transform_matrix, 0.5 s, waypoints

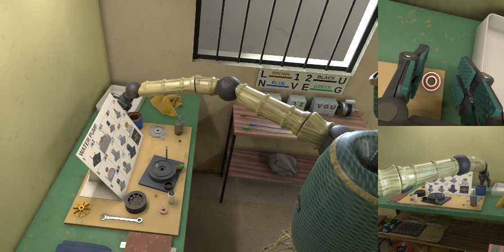R 1145 -444 69, 60 2 -80, 4 -100 1, 44. Base. Camera 474 679 1065, 16 -75 -65, -97 -24 5
matrix: 0.796 0.035 0.604 1.145 0.031 -0.999 0.017 -0.444 0.604 0.005 -0.797 0.069; gripper: 0.044
base: 0.000 0.000 0.000

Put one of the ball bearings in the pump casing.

matrix: 0.797 0.035 0.603 1.144 0.031 -0.999 0.017 -0.438 0.604 0.005 -0.797 0.051
